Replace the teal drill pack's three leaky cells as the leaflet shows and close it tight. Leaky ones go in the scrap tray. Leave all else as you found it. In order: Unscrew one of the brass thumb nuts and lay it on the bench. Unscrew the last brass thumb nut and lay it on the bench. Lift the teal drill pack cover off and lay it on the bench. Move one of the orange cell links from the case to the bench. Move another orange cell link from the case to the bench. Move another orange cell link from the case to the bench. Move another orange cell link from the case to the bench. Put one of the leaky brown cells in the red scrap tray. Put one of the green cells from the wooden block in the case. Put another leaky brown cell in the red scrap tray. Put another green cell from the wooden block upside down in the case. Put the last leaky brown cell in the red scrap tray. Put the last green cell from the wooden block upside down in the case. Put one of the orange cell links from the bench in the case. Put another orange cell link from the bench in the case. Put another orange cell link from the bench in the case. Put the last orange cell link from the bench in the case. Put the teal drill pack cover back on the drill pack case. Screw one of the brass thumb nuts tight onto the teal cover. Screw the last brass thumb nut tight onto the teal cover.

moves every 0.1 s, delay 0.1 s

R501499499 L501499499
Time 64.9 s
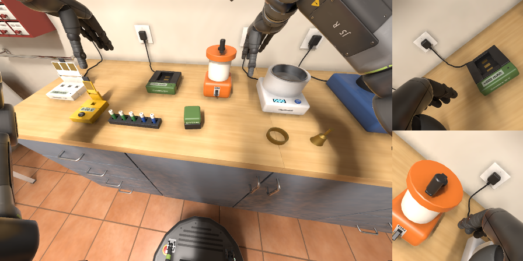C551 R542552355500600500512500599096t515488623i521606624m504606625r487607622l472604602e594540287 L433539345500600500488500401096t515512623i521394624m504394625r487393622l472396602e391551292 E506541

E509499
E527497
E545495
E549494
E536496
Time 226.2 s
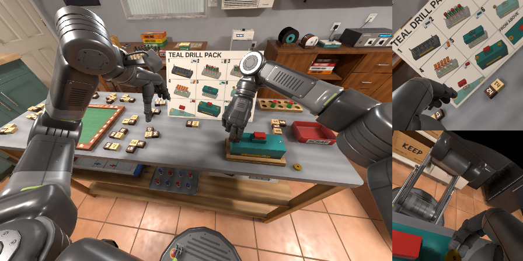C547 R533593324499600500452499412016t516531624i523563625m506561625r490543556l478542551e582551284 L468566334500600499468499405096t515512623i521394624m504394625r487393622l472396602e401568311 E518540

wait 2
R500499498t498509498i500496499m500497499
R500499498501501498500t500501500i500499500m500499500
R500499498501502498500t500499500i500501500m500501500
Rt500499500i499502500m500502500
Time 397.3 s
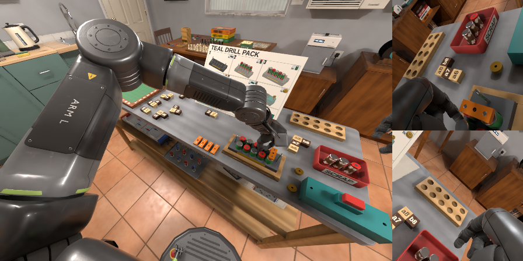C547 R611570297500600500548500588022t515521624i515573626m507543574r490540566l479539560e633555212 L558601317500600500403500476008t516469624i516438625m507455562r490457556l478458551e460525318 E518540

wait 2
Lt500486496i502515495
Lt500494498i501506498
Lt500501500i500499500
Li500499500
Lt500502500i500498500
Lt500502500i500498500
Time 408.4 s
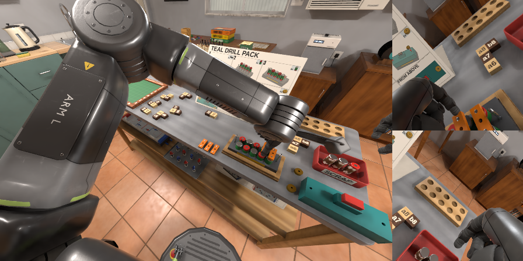C547 R611571297500600500548500588022t515521624i515573626m507543574r490540566l479539560e633555212 L556595313500600501440500420027t516482624i515424625m506455563r490457556l478458551e469517312 E518540

L499502499
L499502499
L498503499
L498503499
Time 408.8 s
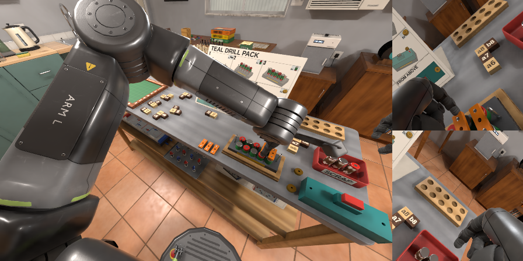C547 R611571297500600500548500588022t515521624i515573626m507543574r490540566l479539560e633555212 L556596313499600502439501421027t516482624i515424625m506455563r490457556l478458551e469517312 E518540

L499503499
L499502499
L499502500
L499502500
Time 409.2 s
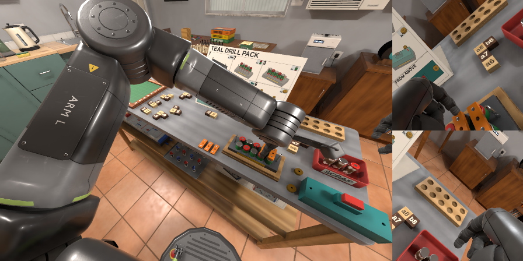C547 R611571297500600500548500588022t515521624i515573626m507543574r490540566l479539560e633555212 L556598313499600502439501421027t516482624i515424625m506455563r490457556l478458551e470518312 E518540

L499502499
L499502499
hold
Lt500483497
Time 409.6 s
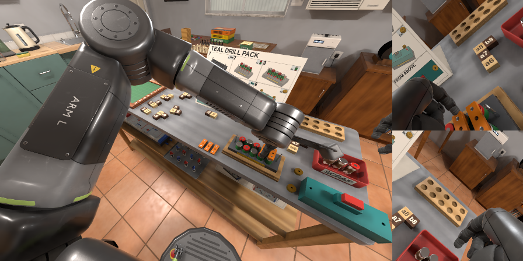C547 R611571297500600501548500588022t515521624i515573626m507543574r490540566l479539560e633555212 L556598313500600502439502421027t516482624i515425625m506455563r490457556l478458551e470519312 E518540

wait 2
Lt500491499i501508499
Lt501500500i500501500
Lt500501500i500499500
Lt500501500i500498500
Lt500502500i500498500
Lt500502500i500497500
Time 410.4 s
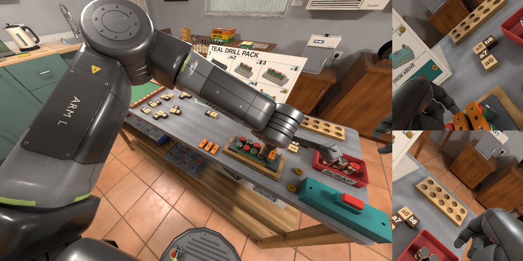C547 R611571297500600500548500588022t515521624i515573626m507543574r490540566l479539560e633555212 L556599313499600502439501421030t516484624i514423625m506455563r490457556l478458551e470519313 E518540

Lt499507500i500495500m500501504r500502504l501502502
Lt499505500i500495500m500500506r500501503l501503503
Lm500500506r500502507l500502505
Lm500500506
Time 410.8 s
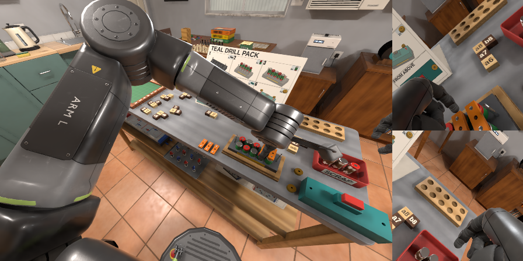C547 R611571297500600500548500588022t515521624i515573626m507543574r490540566l479539560e633555212 L556599313499600502439501421038t515490624i514417625m506456568r490458559l479461553e470519312 E518540

Lm500501505r500500504l501500502
Li501500500r500500502l501500502
L499498499m500500502r500500502
Ll500500502
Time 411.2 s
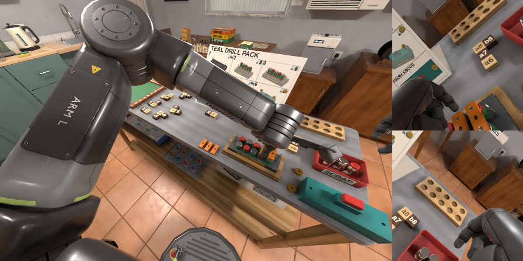C547 R611571297500600500548500588022t515521624i515573626m507543574r490540566l479539560e633555212 L556599313499600502439501421039t515490624i515417625m506457574r490459564l479461558e470519312 E518540

L499497499r500500502
L498497500l500500502
L498492500
L499486499
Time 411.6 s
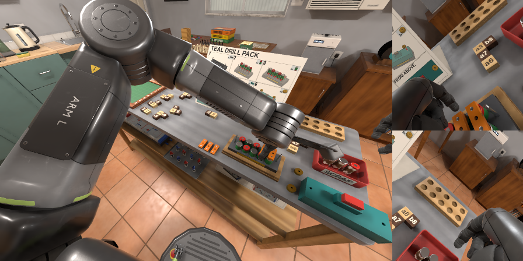C547 R611571297500600500548500588022t515521624i515573626m507543574r490540566l479539560e633555212 L556598313499600502439501421039t515490624i515417625m506456574r490459566l478461559e470519312 E518540

L499479499
L498474499e494487494
L493472502e488486495
L485473504e481487497
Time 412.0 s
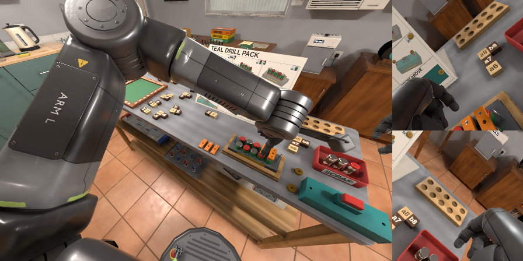C547 R611571297500600500548500588022t515521624i515573626m507543574r490540566l479539560e633555212 L555590313500600502439501421039t515490624i515417625m506456574r490459566l478461560e468516311 E518540

L473479509e471490501
L461484514499500500500e460493503
L453490518499499500500e451497505
L447497519e446502505
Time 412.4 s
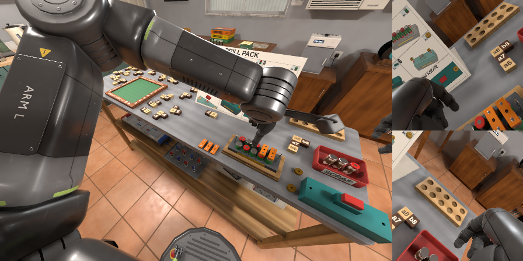C547 R611571297500600501548500588022t515521624i515573626m507543574r490540566l479539560e633555212 L545583317500600502439501421039t515490624i515417625m506456574r490459566l478461560e457511311 E518540

L445502520e445505503
L445507520499499500500e445509501
L447511520e446513500
L448515519e448516498
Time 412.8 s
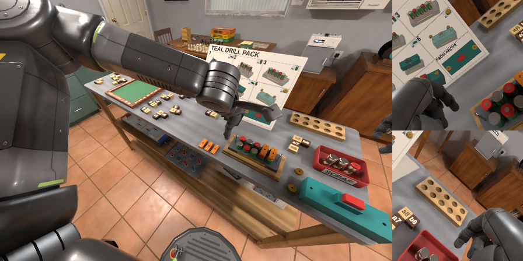C547 R611570297500600501548500588022t515521624i515573626m507543574r490540566l479539560e633555212 L526584325500600501440501420039t515490624i515417625m506456574r490459566l478461560e437513313 E518540

L450520518
L455525516500499500500
L465528513
L478528508
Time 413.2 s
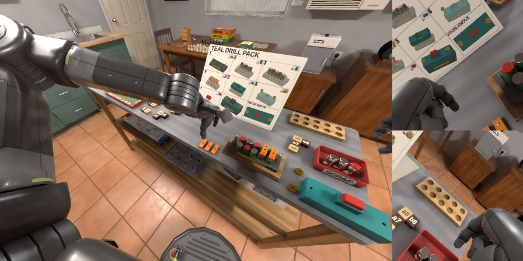C547 R611571297500600501548500588022t515521624i515573626m507543574r490540566l479539560e633555211 L508593332500600501441501419039t515490624i515417625m506456574r490459566l478461560e419520312 E518540

L489525503499500500500
L496520500
L498513500e502505503
hold
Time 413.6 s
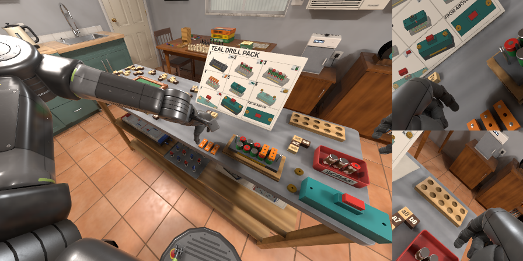C547 R611571297500600500548500588022t515521624i515573626m507543574r490540566l479539560e633555211 L504602334500600499441500419039t515490624i515417625m506456574r490459566l478461560e414527313 E518540

hold
L499499499
hold
L499500499
L499505499501499500500
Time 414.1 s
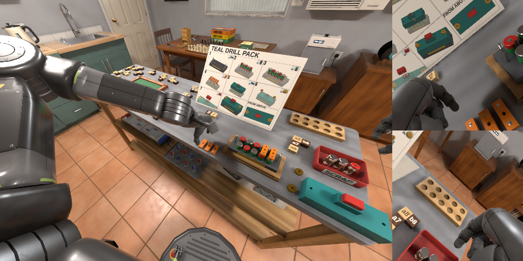C547 R611571297500600500548500588022t515521624i515573626m507543574r490540566l479539560e633555211 L504603334500600500441500419039t515490624i515417625m506456574r490459566l478461560e414528314 E518540

L499512499
L499518500500498500500
L499521500
L499519500
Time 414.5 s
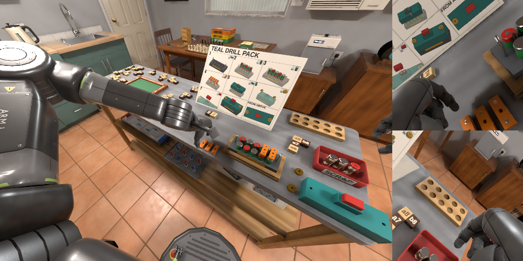C547 R611571297500600500548500588022t515521624i515573626m507543574r490540566l479539560e633555212 L504608334500600500442500418039t515490624i515417625m506456574r490459566l478461560e415530315 E518540

L499515499
L499508499
hold
hold
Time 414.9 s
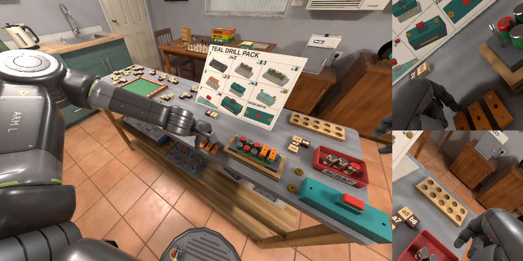C547 R611571297500600501548500588022t515521624i515573626m507543574r490540566l479539560e633555212 L504613334500600500442500418039t515490624i515417625m506456574r490459566l478461560e416534317 E518540

hold
Lt500498500i500504501
Lt500495500i500506500
hold
Lt500496500i500505500
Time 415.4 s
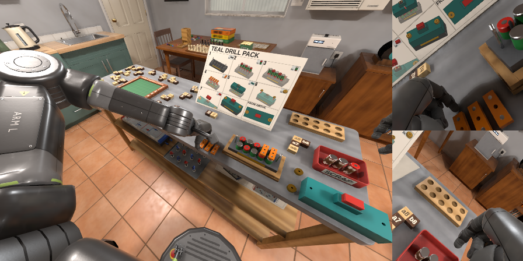C547 R611571297500600500548500588022t515521624i515573626m507543574r490540566l479539560e633555212 L504613334501600501442501418034t515487624i515418625m506456574r490459566l478461560e416534317 E518540

Lt500497500i500505500
Lt500497500
Lt500501500
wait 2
Li500505500
Lt500499500i501501500
Lt500493500i501507500m500500499r500500499l501500499
Lt501487499i502513499m500500497r500500497l501500497
Lt501484498i502517498
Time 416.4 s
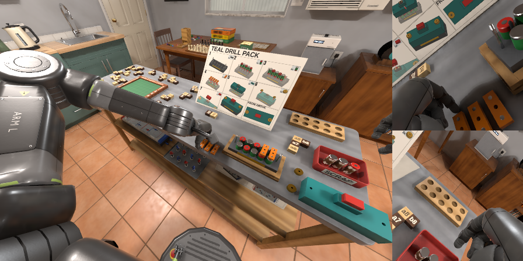C547 R611571297500600501548500588022t515521624i515573626m507543574r490540566l479539560e633555212 L504613334501600501442501418032t515485625i515420625m506456574r490459566l479461559e416534317 E518540

Lt501484497m500500497r500500497l501499497
Lt501482497i501515498m500500497r500500497l501499497
L499498500m500500497
L499490500m500500497r500500497l500500498e501491497
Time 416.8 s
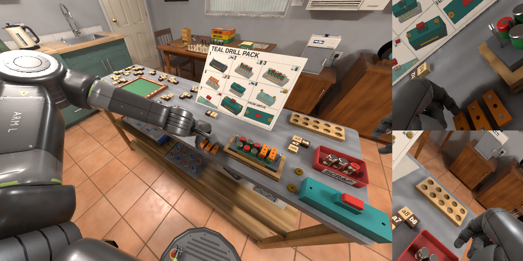C547 R611571297500600501548500588022t515521624i515573626m507543574r490540566l479539560e633555212 L504613334501600500442501418027t515483625i515425625m506456569r490459561l479460555e416534317 E518540

L501478500i502515497m500500497l500500498e502482494
R499498499 L504465498m500500497r500499497l500500498
L511457495
L522453491m500500497r500499497l500499498
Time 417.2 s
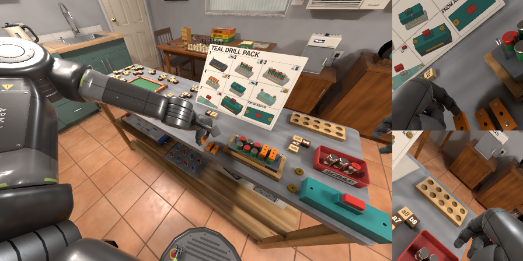C547 R611570297500600500548500588022t515521624i515573626m507543574r490540566l479539560e633555211 L505604333500600500443500418027t515482625i515425625m506456566r490459559l479460553e416529315 E518540

L534455487
L544460484e542471499
L549468482m500499499r500499499l500499499e549474499
L554475481500501500500e555478499
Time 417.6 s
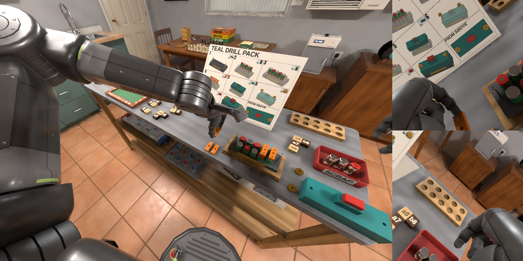C547 R611570297500600500548500588022t515521624i515573626m507543574r490540566l479539560e633555211 L521587328500600500442500418027t515482625i515425625m506456563r490458556l478459551e430516313 E518540

L555483480e557486499
L556490480e559491498
L552500481e556498498
L544509484e549503498
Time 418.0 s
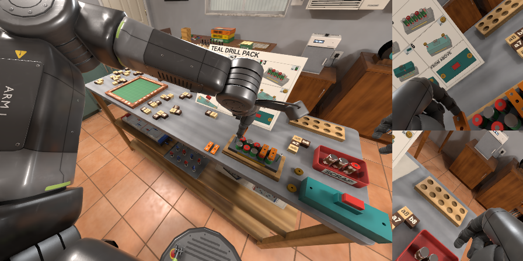C547 R611571297500600500548500588022t515521624i515573626m507543574r490540566l479539560e633555212 L542583321499600500442499419027t515482625i515425625m506455563r490458556l478458550e451512312 E518540

L530517488
L517522493
L506523497
L501521499
